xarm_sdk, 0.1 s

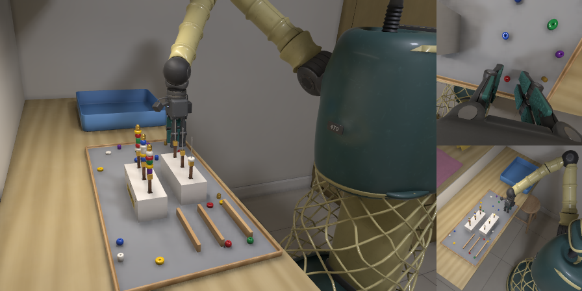R 573 -338 60, 0 0 -100, -11 -99 0, 34. Camera 1023 678 499, -48 -79 -38, -87 50 6
arm.set_servo_cartesian([572.8, -337.8, 59.9, 180.0, 0.2, -6.2])
arm.set_gripper_position(260)

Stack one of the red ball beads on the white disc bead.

arm.set_servo_cartesian([573.2, -337.2, 55.5, 179.9, 0.2, -6.3])
arm.set_gripper_position(199)
